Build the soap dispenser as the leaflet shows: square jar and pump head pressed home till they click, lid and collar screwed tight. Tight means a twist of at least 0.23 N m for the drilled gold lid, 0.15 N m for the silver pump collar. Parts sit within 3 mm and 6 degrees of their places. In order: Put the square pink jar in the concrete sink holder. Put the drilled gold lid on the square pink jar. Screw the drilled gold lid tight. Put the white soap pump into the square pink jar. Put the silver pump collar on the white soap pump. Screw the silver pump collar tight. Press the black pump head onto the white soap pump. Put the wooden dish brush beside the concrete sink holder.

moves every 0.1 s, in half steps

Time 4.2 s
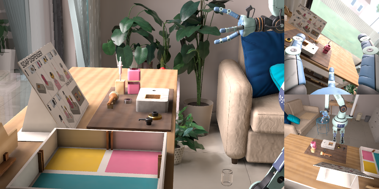C516 R584559707400508497497496600142t500418647i571541647m429541647e639469694

hold
B503497500
B511490500
B520483500
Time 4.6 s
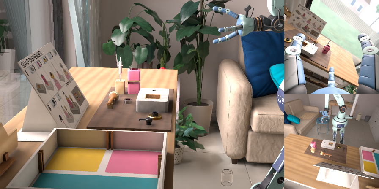C516 R582558708400507498497496600142t500418647i571541647m429541647e637469695

B525479501
B523480501
B516486500
hold
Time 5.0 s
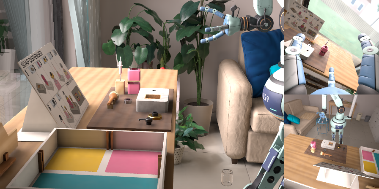C516 R569559715400508497497496600142t500418647i571541647m429541647e626469701

hold
hold
hold
hold
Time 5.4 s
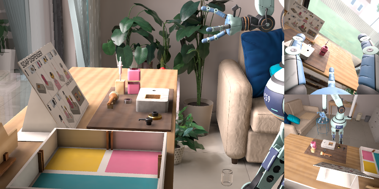C516 R571559714400508497497496600142t500418647i571541647m429541647e626469701

hold
hold
R496500504502492498500t500503500i497498500m503498500
R491502507506484494500t500512500i490494500m510494500
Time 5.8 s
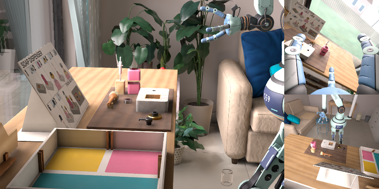C516 R570559715401509493493495600142t500420647i569540647m431540647e626469701

R487502509509476493500i490494500m510494500
R485502511511470493500t500510499i491495499m509495499
R483504513513468493500t500507499i491495499m509495499
R483506513513468491500t500506500i490495500m510495500
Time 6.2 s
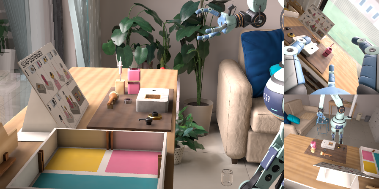C516 R567560717405515473471488595114t500434646i556532646m444532646e625469701

R485506509513468491500t500505500i489494500m511494500
R485506507513468491500t500506500i489494500m511494500
R483508509515468489500t500507500i490494500m510494500
R483510509515468487500t500508500i490494500m510494500
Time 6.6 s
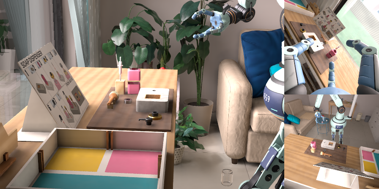C516 R564562718416526453447481583090t500442646i543525647m457525647e622471702

R483512511517468487500t500509500i490494500m510494500
R481514511519466485500t500509500i490494500m510494500
R479516513519466485500t500509500i496497500m504497500
R477516512521466485500t500512500i496497500m504497500
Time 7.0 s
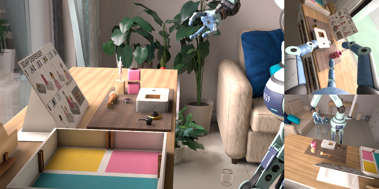C516 R560566720434542438426478564068t500453646i534519647m466519647e618474703

R475516514523466486500t500512500i497498500m503498500
R473518514525466484500t500502500i495498499m505498499
R469520516527466484500t500513497i480489494m520489494
R463522517527464484500t500505499i494497499m506497499
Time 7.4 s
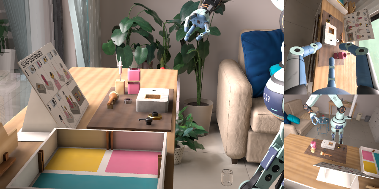C516 R555570724457561433410478537042t500465645i523513644m477513644e611477704

R457522519529464486500t500516496i485491494m515491494
R449522518533466486500t500497502i510506503m490506503
R441520516535466488500
R433520513537464489500i512507504
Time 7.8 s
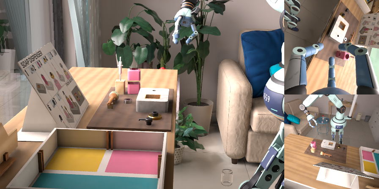C516 R544575728482579442402482506050t500466646i528516646m472516646e600483702

R423520511539464491500
R411518508541464493500
R402516499542466497500
R397512489542468501500
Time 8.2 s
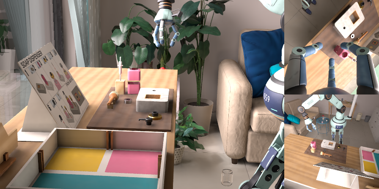C516 R525580730499594466404490475055t500464647i530518647m469518647e588491697

R395506481540470503500
R397504475538470505500
R408500472534474506500
R420498472528480506500
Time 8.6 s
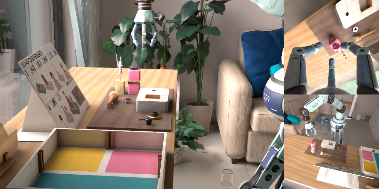C516 R504580726501600491411497454055t500464647i531518647m469518647e577498688

R441498480520486503500
R465500488512492503500
R482500495508496503500
R492500497
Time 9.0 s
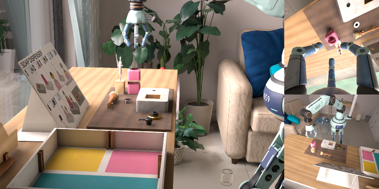C516 R497580724500600500414500449055t500464647i531518647m469518647e572501684

R498500500500498500500
hold
R500500500500500500500
hold
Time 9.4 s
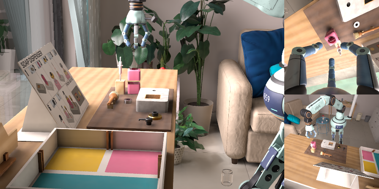C516 R496580724500600500414500448055t500464647i531518647m469518647e572502684

hold
hold
R498522502
R496546502
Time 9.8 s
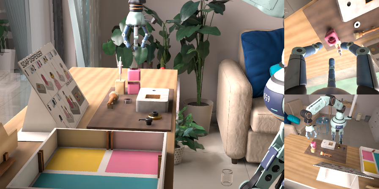C516 R496583724500600500414500448055t500464647i531518647m469518647e572502684

R494564502
R492574503
R492572503
R494566502
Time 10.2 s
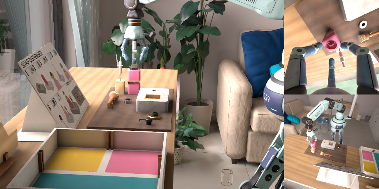C516 R495599724500600500414500448055t500464647i531518647m469518647e569510686

R498550502
R498536500
R500518500
R500506500
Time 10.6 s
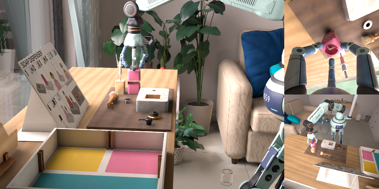C516 R494605724500600500414500448055t500464647i531518647m469518647e567514687

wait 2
Rt500506500i495497500m504497500
hold
Rt500506500m504497500
Rt500506500i495497500m504498500
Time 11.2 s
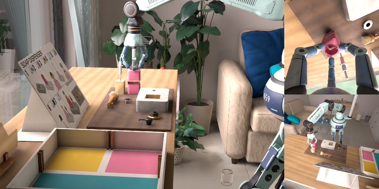C516 R494605724500600500414500448045t500470647i526515647m473515647e567514687

Rt500506500i495497500m504498500
Rt500506500m504498500
Rt500502499i498499499m501499499
Rt500514493i482489491m517490492
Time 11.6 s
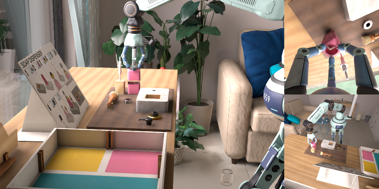C516 R494605724500600500414500448040t500473648i524514647m475514647e568514687

Rt500527486i468481479m532482480
Rt500535479i460476468m540477469
Rt500533481m539477471
Rt500531482i463477472m536479474
